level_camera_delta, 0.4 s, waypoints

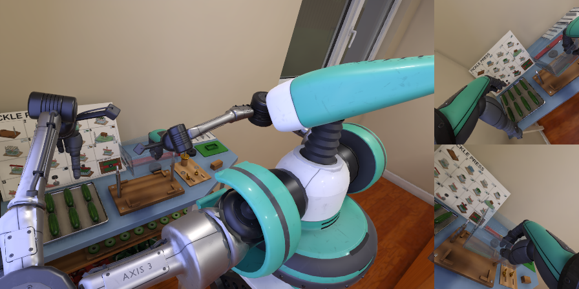R -135 489 684, -10 95 29, -53 -30 79, 0, tips 15 38 124, 24 53 126, 6 55 125, -10 43 56, -22 42 50. L -307 412 509, 0 100 0, 50 0 -87, 96, tips 15 12 123, 21 -106 124, 4 -106 125, -13 -107 122, -28 -104 102. Base. Camera 718, 8 52 85, 99 -15 0

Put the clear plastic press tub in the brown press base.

R498597513500500501499t502510497i499496499m500496498r500500500l501499500 L501499501 B500500500
